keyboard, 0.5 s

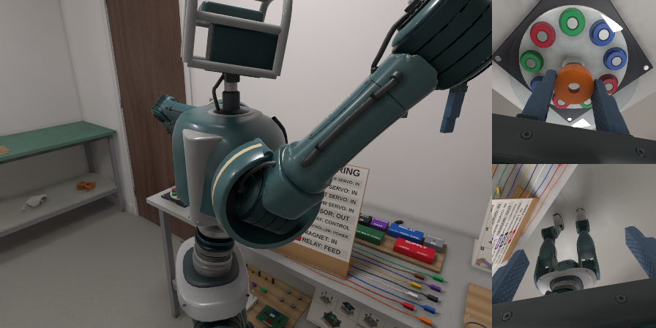R 353 145 602, 0 100 0, 21 0 -98, 110. L -296 623 1333, 1 100 0, -4 0 -100, 40. Base. Camera 701, 0 37 93, 100 0 0

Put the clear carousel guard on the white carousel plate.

L> f9 w1 x9
